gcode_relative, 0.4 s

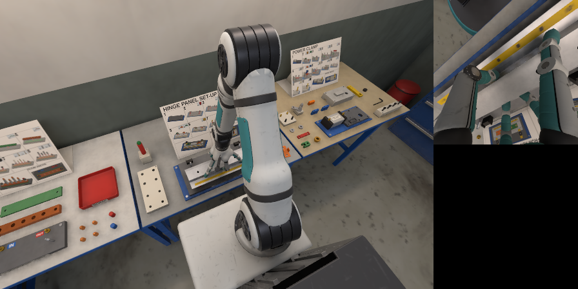R 426 -48 80, 0 0 -100, 100 2 0, 50, tips 0 -33 146, 98 -35 141, 18 27 147, -19 27 146, -93 -35 142. Base. Head -23 55. Camera 9 158 918, 52 -23 -82, -40 -92 0

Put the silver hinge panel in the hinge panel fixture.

G91 G1 X-0.5 Y0.0 Z-12.1 A0.0 B0.0 C0.0 S34.6
